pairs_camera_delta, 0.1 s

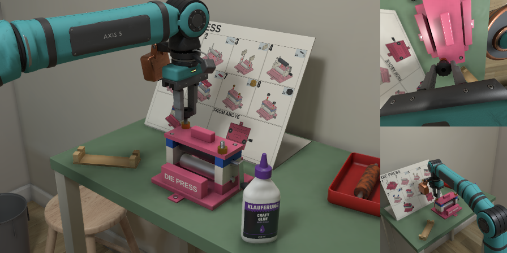R -10 -35 1114, 0 91 41, -65 31 -69, 34. Camera 578, -1 -91 -41

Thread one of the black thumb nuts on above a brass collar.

position x=+0 y=+6 z=+3 rotation rx=+0.0 ry=+0.0 rz=-0.1 grip=-8
